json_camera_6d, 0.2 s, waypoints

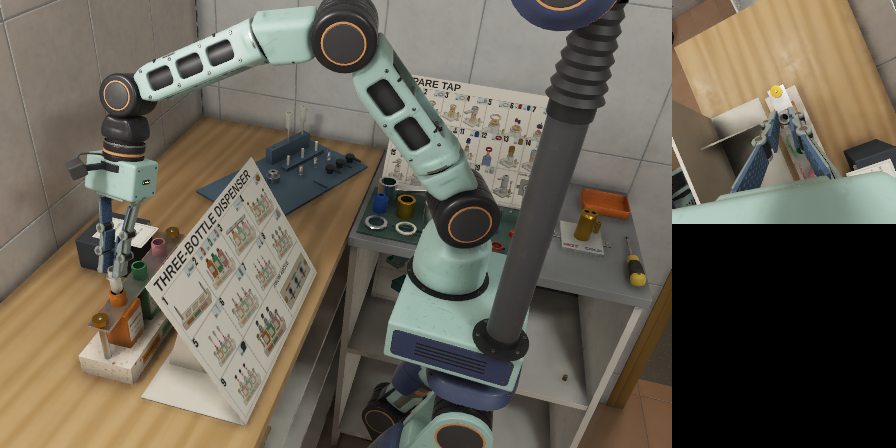R -372 64 1026, -19 94 28, -91 -27 30, 17. Base. Camera 1722, 7 -82 -57
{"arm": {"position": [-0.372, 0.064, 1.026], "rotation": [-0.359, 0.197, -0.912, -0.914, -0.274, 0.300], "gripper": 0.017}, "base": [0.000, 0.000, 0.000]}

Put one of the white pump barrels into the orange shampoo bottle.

{"arm": {"position": [-0.373, 0.067, 1.028], "rotation": [-0.354, 0.189, -0.916, -0.913, -0.281, 0.295], "gripper": 0.000}, "base": [0.000, 0.000, 0.000]}
